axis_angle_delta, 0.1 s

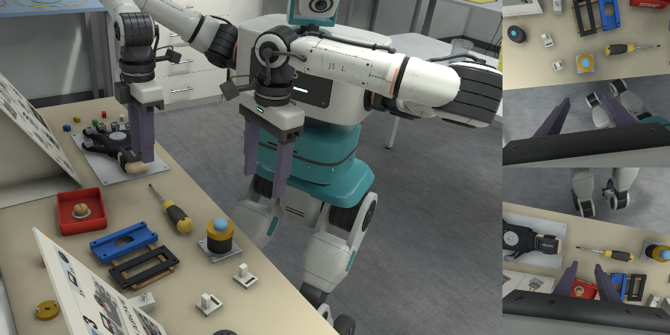R 400 -201 123, 0 0 -100, 38 93 0, 42. L 359 78 142, 0 0 -100, -37 -93 1, 80. Base. Camera 1018 432 616, -74 -43 -52, -54 84 7

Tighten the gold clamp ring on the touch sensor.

done
